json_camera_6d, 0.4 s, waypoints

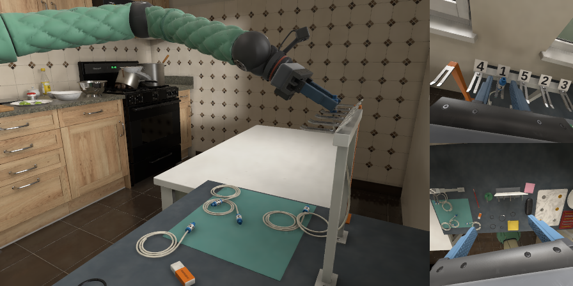R -28 -167 148, 1 96 28, -34 27 -90, 110. L 240 -83 586, 75 59 -28, -50 24 -83, 37. Camera 407, -1 -96 -28
{"right": {"position": [-0.028, -0.167, 0.148], "rotation": [0.940, 0.090, -0.329, -0.341, 0.265, -0.902], "gripper": 0.110}, "left": {"position": [0.240, -0.083, 0.586], "rotation": [0.423, -0.767, -0.482, -0.502, 0.245, -0.830], "gripper": 0.037}}

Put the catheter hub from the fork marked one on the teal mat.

{"right": {"position": [-0.029, -0.167, 0.148], "rotation": [0.940, 0.089, -0.329, -0.341, 0.267, -0.901], "gripper": 0.110}, "left": {"position": [0.240, -0.083, 0.586], "rotation": [0.423, -0.767, -0.482, -0.502, 0.245, -0.830], "gripper": 0.000}}
